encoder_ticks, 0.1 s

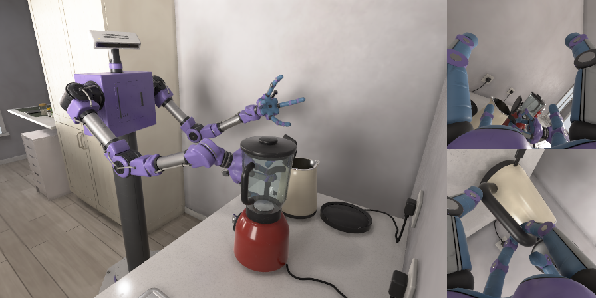R joints 43 2 68 -156 68 119, 900 -131 1077, 74 55 -40, 31 24 92, 116, tips 0 -101 178, 9 -1 178, 0 34 133, -8 -1 176. L joints 36 12 83 -91 40 -80, 842 203 1302, 74 -55 38, -29 24 93, 195, tips 0 110 179, 110 0 179, 0 -110 179, -110 0 179. Camera 1114 -989 1495, -41 85 -34, 90 44 1
2543,2071,2820,279,2818,3401,116,0,-101,178,9,-1,178,0,34,133,-8,-1,176,2452,2180,2993,1007,2508,1134,195,0,110,179,110,0,179,0,-110,179,-110,0,179

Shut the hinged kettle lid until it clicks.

2525,2072,2839,339,2751,3409,101,0,-81,181,-5,0,168,0,34,132,5,2,167,2451,2181,2995,1007,2507,1135,195,0,110,179,110,0,179,0,-110,179,-110,0,179
